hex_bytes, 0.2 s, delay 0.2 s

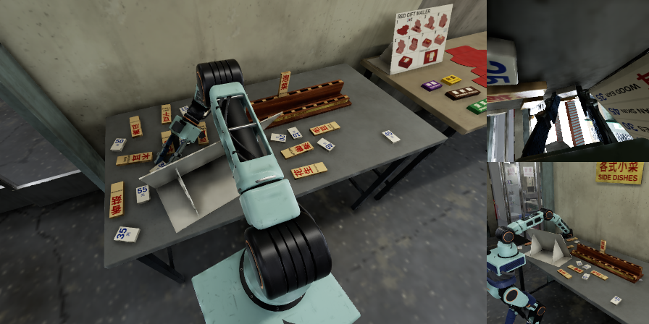R -305 637 481, -54 53 -65, 77 1 -64, 41. Base. Camera 1459, 0 80 60, 100 0 0

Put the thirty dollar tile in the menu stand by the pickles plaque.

7C08037D7800800800C8B800800800
